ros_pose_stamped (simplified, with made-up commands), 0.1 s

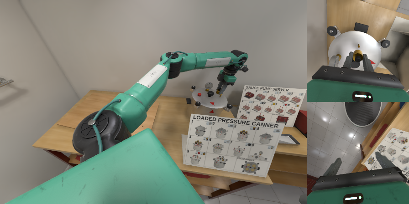R 397 -149 1146, 0 0 -100, 0 100 0, 110. L 778 305 1059, 0 -1 -100, -62 -79 1, 31. Base. Head 57 41. Camera 102 71 1454, 40 63 -66, 84 -54 0
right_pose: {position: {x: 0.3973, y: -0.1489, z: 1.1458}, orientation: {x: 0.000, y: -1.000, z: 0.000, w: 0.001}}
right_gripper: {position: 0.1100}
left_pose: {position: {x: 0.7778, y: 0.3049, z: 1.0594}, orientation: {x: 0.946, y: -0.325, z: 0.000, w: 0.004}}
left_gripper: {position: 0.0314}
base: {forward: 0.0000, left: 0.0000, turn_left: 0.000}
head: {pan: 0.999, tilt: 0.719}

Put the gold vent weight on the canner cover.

right_pose: {position: {x: 0.3972, y: -0.1489, z: 1.1458}, orientation: {x: 0.000, y: -1.000, z: 0.000, w: 0.001}}
left_pose: {position: {x: 0.7802, y: 0.3029, z: 1.0597}, orientation: {x: 0.946, y: -0.325, z: 0.000, w: 0.004}}
left_gripper: {position: 0.0216}
head: {pan: 0.997, tilt: 0.720}
